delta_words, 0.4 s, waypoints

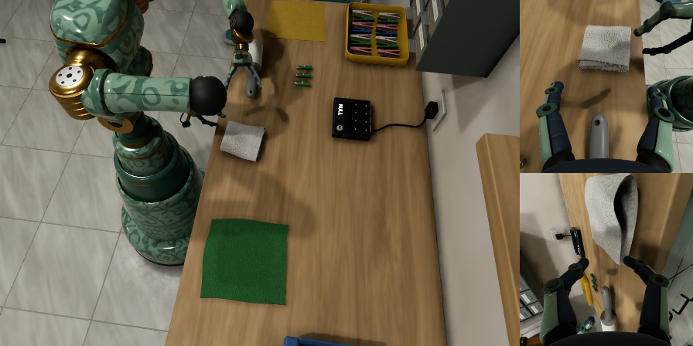R -115 864 653, 86 49 -15, -49 87 5, 35, tips 0 -24 97, 0 23 97. L -47 827 742, 1 64 -77, -98 14 10, 83, tips 0 50 96, 0 -49 97. Camera 920, 0 87 49, 100 0 0

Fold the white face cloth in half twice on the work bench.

R right 26 up 44 near 4 tipaway 1 tipleft 7 open 48t500474499i500527500 L right 0 tipaway 1t500501500i500499500
